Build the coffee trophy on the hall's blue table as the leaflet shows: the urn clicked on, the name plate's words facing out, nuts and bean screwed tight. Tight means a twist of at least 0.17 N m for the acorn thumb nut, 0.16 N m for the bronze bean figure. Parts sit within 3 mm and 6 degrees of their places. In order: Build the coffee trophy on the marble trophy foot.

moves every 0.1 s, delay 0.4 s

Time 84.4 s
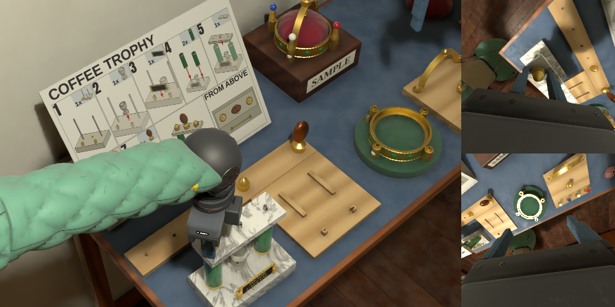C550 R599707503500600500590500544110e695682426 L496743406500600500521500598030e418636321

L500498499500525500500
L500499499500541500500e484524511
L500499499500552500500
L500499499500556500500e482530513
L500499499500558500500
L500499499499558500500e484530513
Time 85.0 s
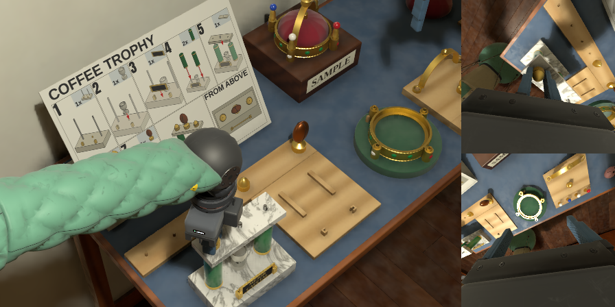C550 R599707503500600500590500544110e695682426 L496743406500600500544500590022e414641322

L500499499499558500500
L500499499500559500500e487528511
L500499499500560499500
L500499499500560499500e490526511
L500499499500558500500
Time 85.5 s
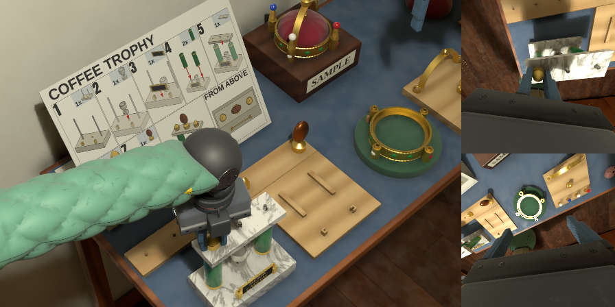C550 R599707503500600500590500544110e695682426 L496743406500600500597500523022e406652325

L500499499500559500500e492525510
L500499499500557500500
L500499499499559500500e493524510
L500499499499559500500
L500499499499558500500e495522510
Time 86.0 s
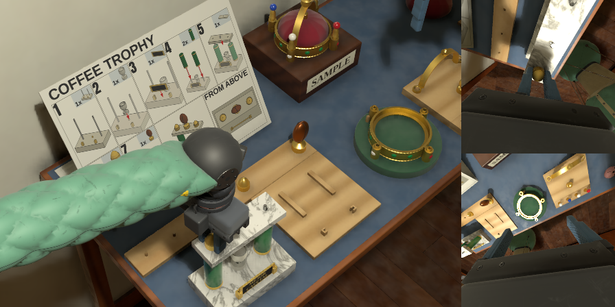C550 R599707503500600500590500544110e695681426 L496743406499600500568500427022e400664328

L500499498499558499500
L500499498499559499500e496521508
L500499498499559500500
L500499498500558500500e497521509
L500499498500559500500e498520509
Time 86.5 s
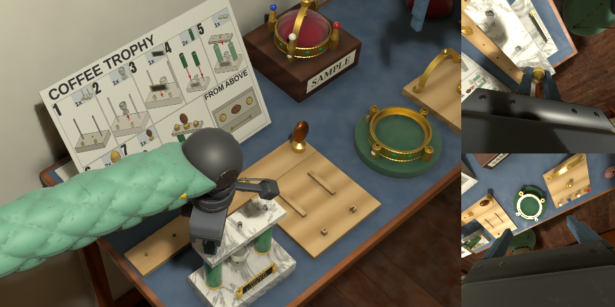C550 R599707503500600500590500544110e695682426 L496743406499600500473500404022e396674331

L500499498500554500500
L500499498500546500500
L500499498499531500500e500512507
hold
L500499498500503500500
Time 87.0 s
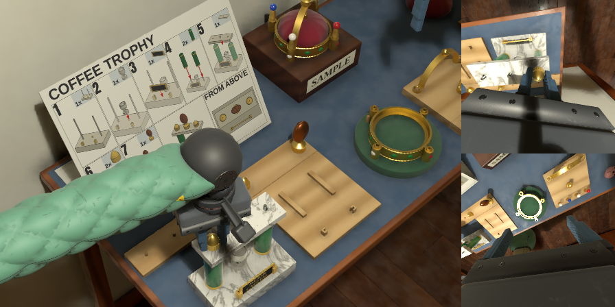C550 R599707503500600500590500544110e695682426 L496743407500600500403500476022e394683333

hold
hold
hold
L500499499
hold
hold
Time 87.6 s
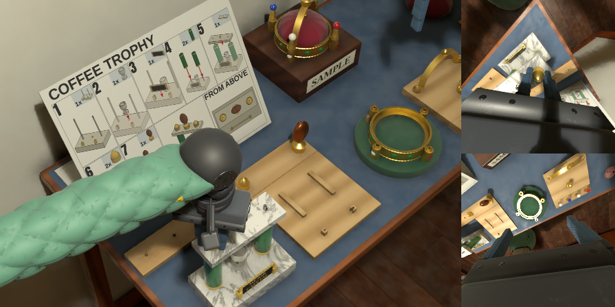C550 R599707503500600500590500544110e695682426 L496743407500600500402500522022e393687334

L500499499500500500500
hold
hold
hold
L500499499500500500514
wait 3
L499498498500495500500
L499498498500481500500
L500499498500466500500e503493501
L500499499500453500500
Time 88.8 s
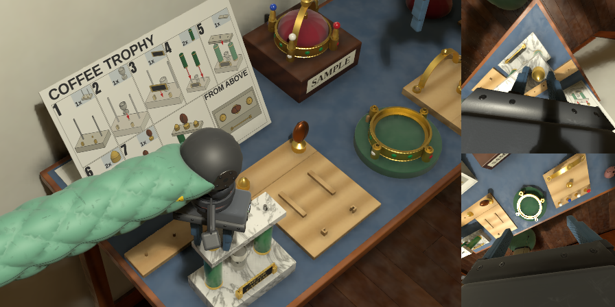C550 R599707503500600500590500544110e695682426 L496743407500600500402500522036e393687334

L500498499500446500500e505486500
L499498499500442500500
L499498498501442500500e505485499
L499499498501442500500
L500499498501441500500e507483499
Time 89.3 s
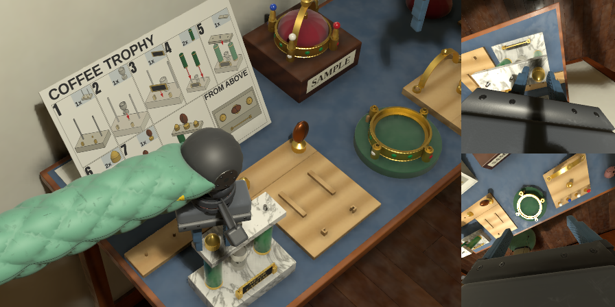C550 R599707503500600500590500544110e695682426 L496743407500600500405500470036e394684333

L500499499500442500500
L500498499500442500500e508482499
L500498499500442500500
L500498499501442500500e508482499
L500499498501442500500
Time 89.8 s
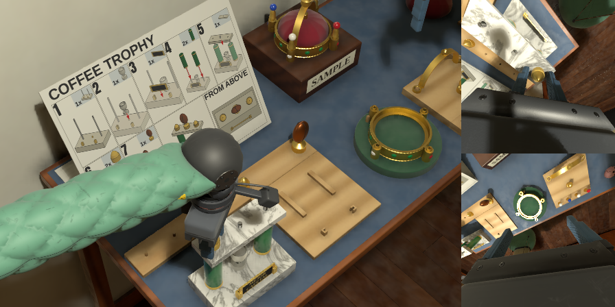C550 R599707503500600500590500544110e695682426 L496743406499600500478500403036e396675331

L499498498501442500500e509481498
L499499499500442500500
L500498499500443500500e511480499
L500499499500443500500e513478499
L500498499501443500500
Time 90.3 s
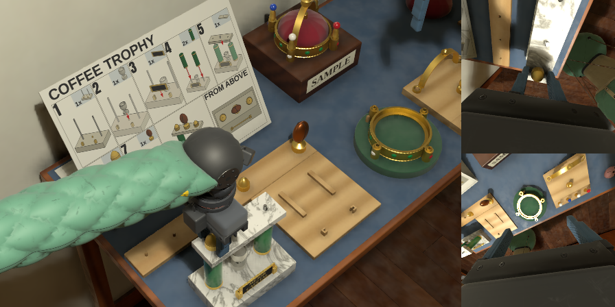C550 R599707503500600500590500544110e695682426 L496743406500600500580500440036e401663328

L500498499501442500500e515478499
L499499498501441500500
L499499498500442500500e518476499
L499499499500443500500
L500498499500451500500e520477501
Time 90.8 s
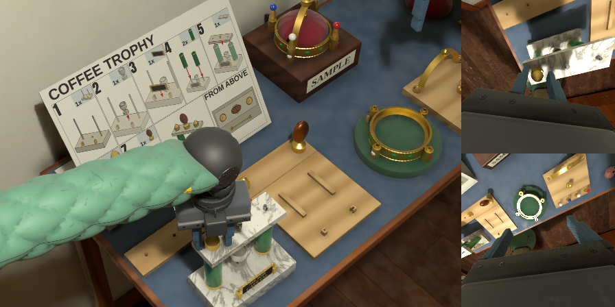C550 R599707503500600500590500544110e695682426 L497743407500600500596500528036e406653325

L500498499500463500500
L500498499500479500500
hold
hold
L499499498500500500464
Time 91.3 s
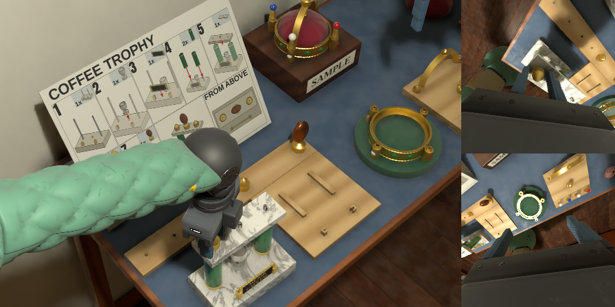C550 R599707503500600500590500544110e695682426 L496743406500600500533500594036e414640322

hold
hold
hold
hold
hold
